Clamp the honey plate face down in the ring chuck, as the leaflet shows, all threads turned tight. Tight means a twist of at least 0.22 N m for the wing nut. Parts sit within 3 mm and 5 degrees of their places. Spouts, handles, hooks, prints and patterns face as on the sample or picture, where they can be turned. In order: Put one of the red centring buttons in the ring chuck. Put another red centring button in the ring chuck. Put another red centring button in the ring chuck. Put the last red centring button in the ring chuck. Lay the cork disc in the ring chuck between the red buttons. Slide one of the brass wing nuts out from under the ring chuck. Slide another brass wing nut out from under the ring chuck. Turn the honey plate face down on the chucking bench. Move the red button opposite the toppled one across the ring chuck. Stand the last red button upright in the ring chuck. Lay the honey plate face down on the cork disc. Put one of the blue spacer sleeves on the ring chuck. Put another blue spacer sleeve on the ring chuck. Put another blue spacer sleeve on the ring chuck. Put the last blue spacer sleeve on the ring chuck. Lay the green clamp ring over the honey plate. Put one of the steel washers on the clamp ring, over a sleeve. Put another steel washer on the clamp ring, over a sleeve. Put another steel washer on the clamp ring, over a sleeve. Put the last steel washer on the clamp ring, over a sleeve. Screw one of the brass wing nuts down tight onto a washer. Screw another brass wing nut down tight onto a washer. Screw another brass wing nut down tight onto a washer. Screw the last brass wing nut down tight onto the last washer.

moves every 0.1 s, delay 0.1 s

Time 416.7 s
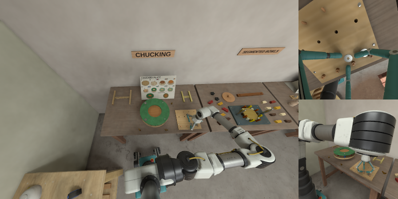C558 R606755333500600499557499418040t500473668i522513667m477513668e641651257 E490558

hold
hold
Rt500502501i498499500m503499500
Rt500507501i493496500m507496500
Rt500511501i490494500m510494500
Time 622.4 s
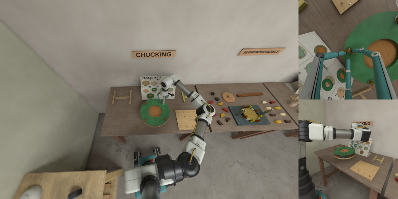C558 R533722385500600500411500455027t500483699i522508700m484510699e600662326 E490558

R499498498500496500500t500496501i485502497
R499498497i483502497
Rt500495501i482502497
Ri483502496
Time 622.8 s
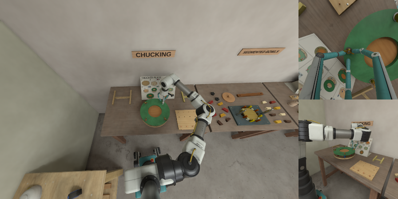C558 R533722385500600500411500455026t500483699i520509700m484510699e599663326 E490558

Ri483502496
R499498499500499500500t500492501i485503496m498501500
R499498498500495500500
R499498498501490500500t500491502i484504496
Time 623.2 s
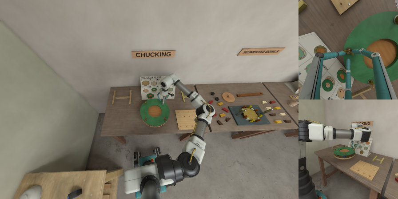C558 R533722385500600500412500453027t500482699i519509700m483510699e599663326 E490558

R499498498501486500500
R498498498501484500500t500492502
R497498498500483500500t500494501i486503496
R496496498500485500500t500494500i491504497m496502500
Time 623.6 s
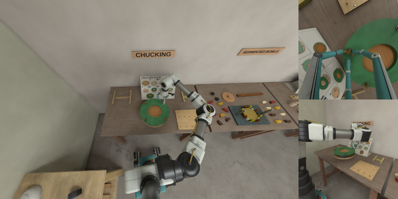C558 R533723385500600500420500440032t500474701i516512699m482511699e599663326 E490558

R496488499500490500500t500495499i497506497m493504500
R496478499t500498499i500506498
R497466499t500501499i502505499
R498458498i505500501
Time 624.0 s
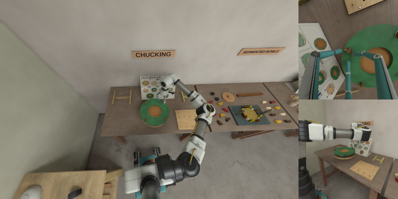C558 R532719384500600500427500432042t500469700i514518697m475514700e598662326 E490558

R499453498i509497502
R499454498t500501500i508496502e499475501
R499461498e500474500
R499471499e498478501
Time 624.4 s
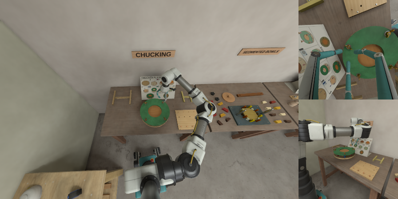C558 R532705384500600500427500432044t500471699i523515699m475515700e598656327 E490558

R499482499i501500500
hold
hold
hold
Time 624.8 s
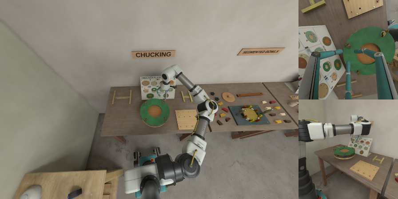C558 R532700385500600500427500432045t500471699i525514699m475515700e597650328 E490558

hold
hold
hold
hold
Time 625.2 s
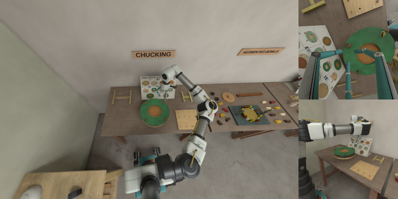C558 R532700385500600500427500432045t500471699i525514699m475515700e597650328 E490558

hold
hold
hold
hold
